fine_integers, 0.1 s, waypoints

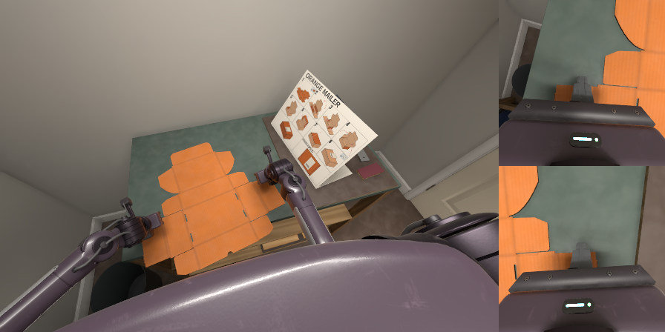R 524 -196 16, 47 8 -88, 16 -99 0, 0. L 449 271 15, 47 8 -88, 17 -99 0, 0. Base. Head -16 56. Camera 122 -17 740, 54 -15 -83, -27 -96 0
52357,-19630,1554,-29969,-2425,-7557,0,44851,27122,1533,-29952,-2510,-7586,0,0,0,0,-2783,9783

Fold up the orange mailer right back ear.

50365,-20771,1444,-30185,-1868,-7548,0,44706,26021,1356,-30147,-1831,-7600,40,14,47,-5,-2781,9783
